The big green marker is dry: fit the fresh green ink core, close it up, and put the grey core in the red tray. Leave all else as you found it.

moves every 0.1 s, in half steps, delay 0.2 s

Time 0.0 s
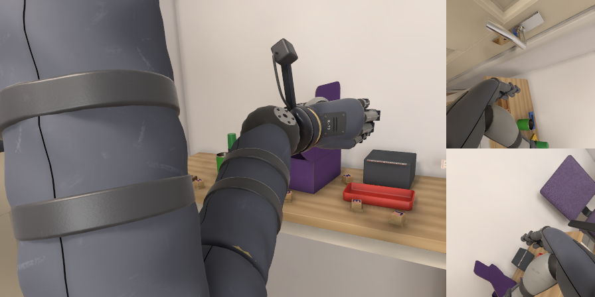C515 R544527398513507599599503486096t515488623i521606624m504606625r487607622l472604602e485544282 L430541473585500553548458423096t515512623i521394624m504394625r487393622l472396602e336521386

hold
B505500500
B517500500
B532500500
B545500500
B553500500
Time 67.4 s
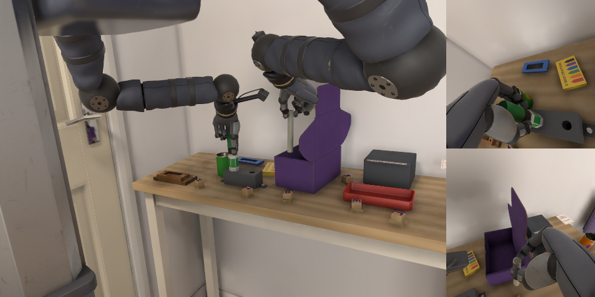C515 R539540465485583554596500527003t515534624i516560625m507545563r490543556l478542551e554507358 L502571502499600500483500401020t516471624i524436625m506434625r490460558l478460553e416514460

L500500500498604499500i499507498
L500500500498598499500r500499499
L501498503498584499500
L501498503499568497500
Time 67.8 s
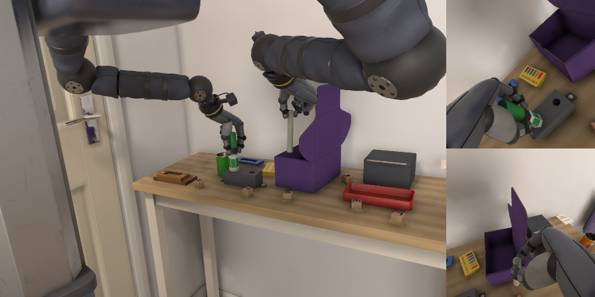C515 R539540465485583554596500527003t515534624i516560625m507545563r490543556l478542551e554507358 L501571501499600500418499442020t516470624i524437625m506434625r490459557l478458551e405500474

L501498503499562497500r499499499
L501498503498562499500e526456540
L501498506500560500500
L502498504500560500500
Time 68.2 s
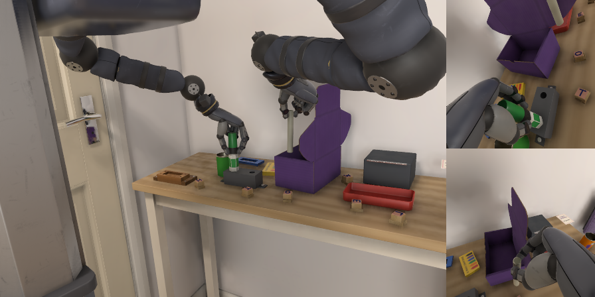C515 R539540465485583554596500526003t515534624i516560625m507545563r490543556l478542551e554507358 L501571501499600500400499491020t516470624i524437625m506434625r490458556l478458551e408489484

L502498501498566499500
L503498499498580499500
L503498499500592500500
L503498499500600500500
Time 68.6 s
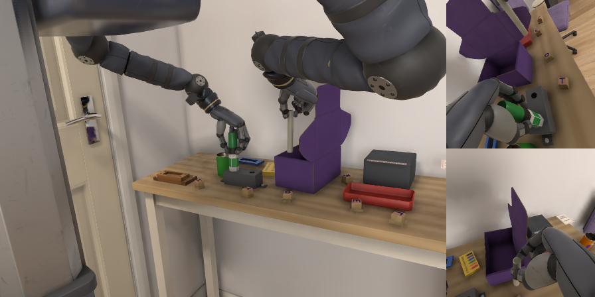C515 R539540465485583554596500526003t515534624i516560625m507545563r490543556l478542551e554507358 L501571502499600500408499539020t516470624i524437625m506434625r489458556l478458551e417490485

L503498499500602500500t500489497i499505498m500506498
L504498498500590500500t500496499i500502499m500502499
L504498498499564502500t500501500i500499500m500499500
L501498498499512502500t499502500i500498500m500498500e523490501
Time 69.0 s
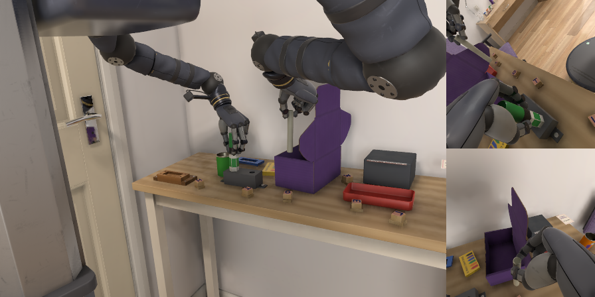C515 R539540465485583554596500526003t515534624i516560625m507545563r490543556l478542551e554507358 L501571502500600500457500590020t516470624i524436625m506434625r489458556l478458551e438490485

L501498498502462501500t499503500i500497500m500496500
L498500499502424501500t499503500i500496500m500495500
L497502501500404500500t499505500i500494500r500500503l501502502
L497500501500400500500t499504500i499495500r500501504l501502503
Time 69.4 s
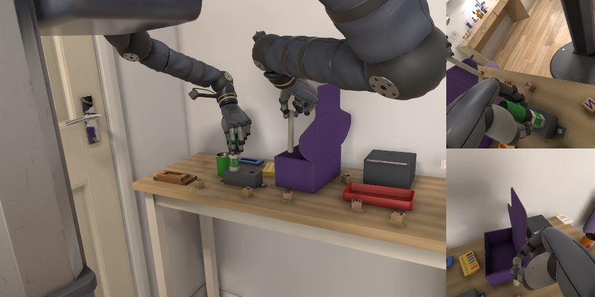C515 R540540465485583554596500526003t515534624i516560625m507545563r490543556l478542551e554507358 L502571502500600501454499589027t516474624i525434625m506431625r489458556l478458551e433490486

L498498499500402500500r501502507l501502506e408492500
L501498498500414500500r500500504
L501500498501428498500r500500503
L501502498501438498500r500500502l500500502
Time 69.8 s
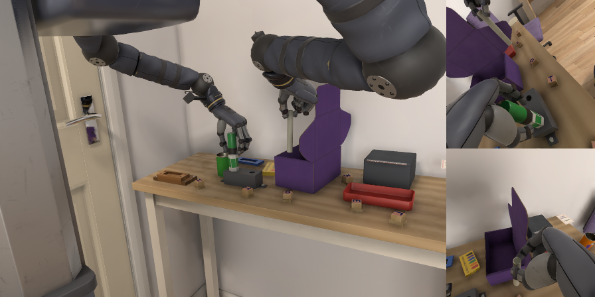C515 R539540465485583554596500527003t515534624i516560625m507545563r490543556l478542551e554507358 L501571502499600500407499536035t516478624i524428625m506428625r490459562l479461556e413489486

L499500497498440499500r500500502l500500502e469516481
L499500497498438499500r500500502
L498500499500436500500
L502498501502436501500r500501501
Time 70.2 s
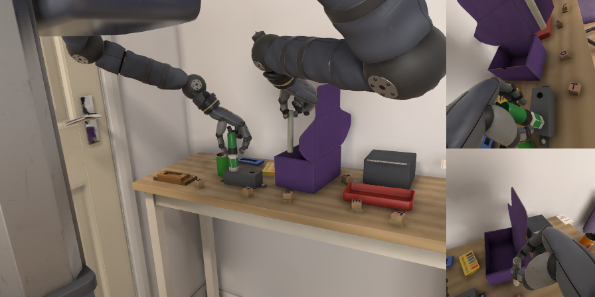C515 R540540465485583554596500526003t515534624i516560625m507545563r490543556l478542551e554507358 L501571501499600499401499489035t516479624i524428625m506428625r490459564l479461559e407491483

L502500501502422501500
L501500503502406501500
L501500503503398499500
L501500503503394499500
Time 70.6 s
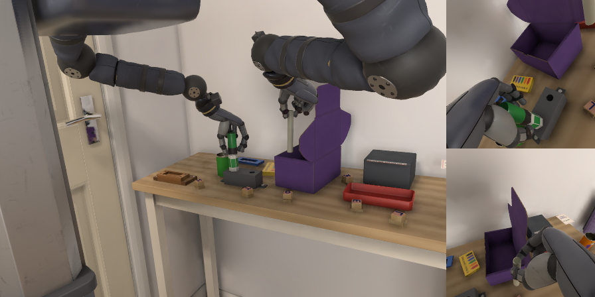C515 R540540465485583554596500526003t515534624i516560625m507545563r490543556l478542551e554507358 L502571501500600499421499439035t516479624i524428625m506428625r490460566l479461559e406503472

L500502500502392501500
L500502500499394502500
L501500498499394502500
L501500498501396503500t499497500i500502500m500502500e611516461
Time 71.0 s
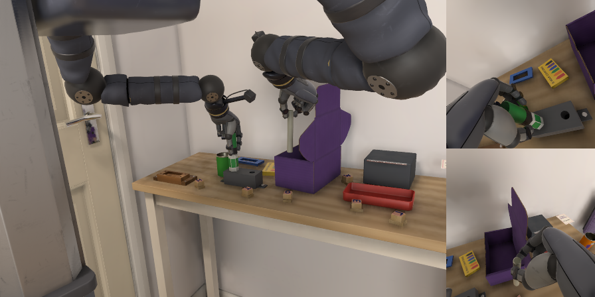C515 R539540465485583554596500526003t515534624i516560625m507545563r490543556l478542551e554507358 L501571502501600500488500401035t516479624i524428625m506428625r490460566l479461559e421517457

L502502497501410503500t499495500i500504500m500504500
L502500497499430502500
L499500497498460503500t500496500i500504500m500504500
L501500498499486502500t500496500i500503500m500504500
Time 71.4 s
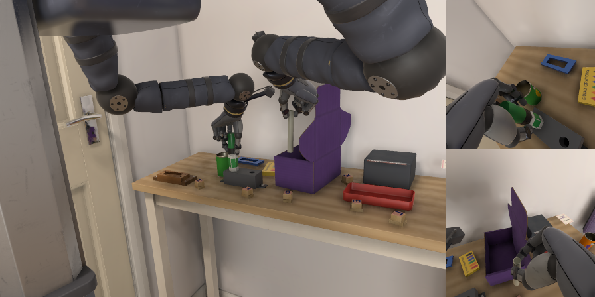C515 R540540465485583554596500526003t515534624i516560625m507545563r490543556l478542551e554507358 L501571502501600501556500417029t515475624i524431625m506431625r490460566l479461559e441518450

L500500500t500496500i500503500
Lt500501500i500504500m500499500
L500500500500504500500
L501500498500524500500t501493499i500501500m500503500
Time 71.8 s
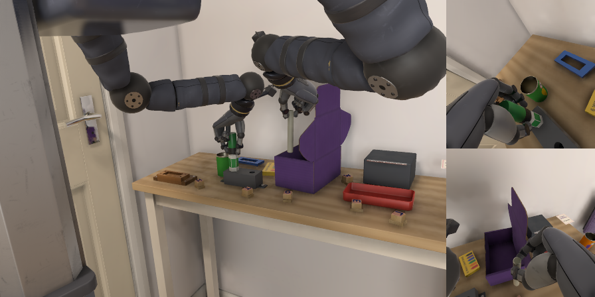C515 R539540465485583554596500526003t515534624i516560625m507545563r490543556l478542551e554507358 L501571502500600500565500424024t515473625i524434625m506434625r490460566l479461559e444518450

L500500500500550500500t501486497i499502499m500506499r500500497l501500498
L499500502500576500500t501490498i499500499m500504499e419500527
L497500501500596500500t500491498i499503499m500505498r500500497l501500497
L498500499500604500500t500490497i500504499r500500497
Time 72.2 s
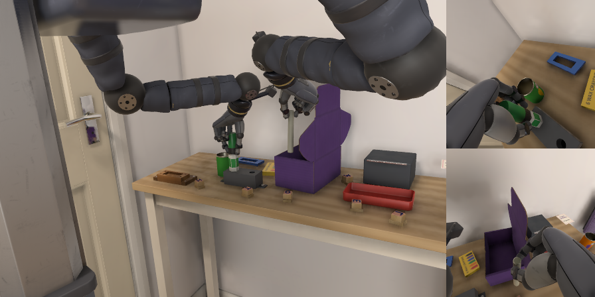C515 R540540465485583554596500526003t515534624i516560625m507545563r490543556l478542551e554507358 L502571502500600500543500410021t515471624i524435625m506434625r490460564l479461558e433519453

L500500500500606500500t500488497i500505499m500506498l501500498e400464551
L500500500500606500500t500487496i499506498m500507497r500500497l500500498
L500500500498606499500t500485495m500508497l500500498
L500500500498604499500i499507498r500499497l500500498e445428571
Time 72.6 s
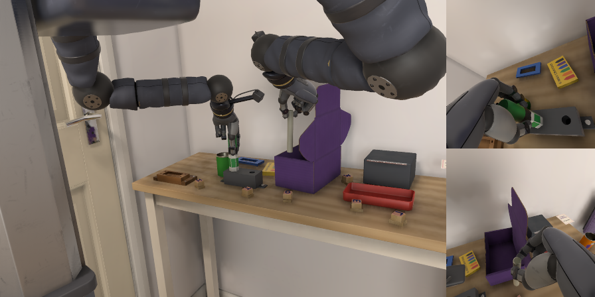C515 R539540465485583554596500527003t515534624i516560625m507545563r490543556l478542551e554507358 L501571502499600500468500405021t516470624i524435625m506434625r490460561l479461555e413512463

L500500500498600499500l500499498
L501498503499586497500r500499498
L501498503499570497500
L502498501498562499500t499485495r500499498l500499499
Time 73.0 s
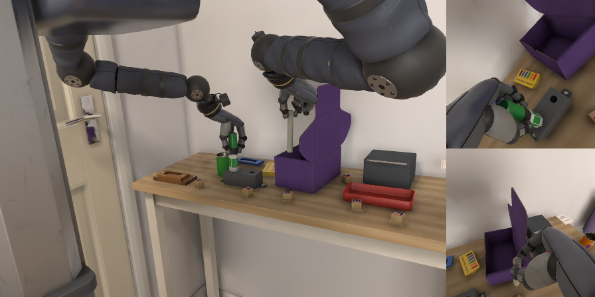C515 R539540465485583554596500526003t515534624i516560625m507545563r490543556l478542551e554507358 L501571501499600500411499454020t516470624i524435625m506434625r490459558l479460553e405497478

L502498501498560499500
L501498503498560499500
L501498503500560500500t500485496i499506499r499499499l500499499
L502498501500562500500
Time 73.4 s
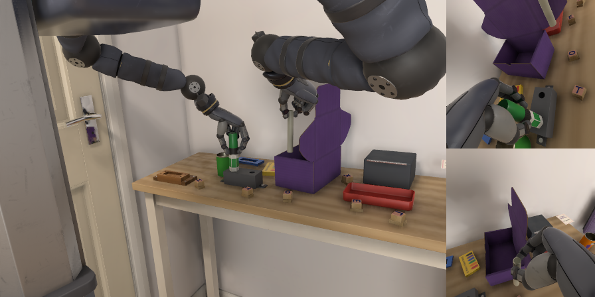C515 R539540465485583554596500526003t515534624i516560625m507545563r490543556l478542551e554507358 L501571502499600500400499499020t515470624i524436625m506434625r490458556l478459551e409489485

L503498499498572499500
L503498499498586499500
L503500499500598500500e594502503
L503498499500604500500t499486496
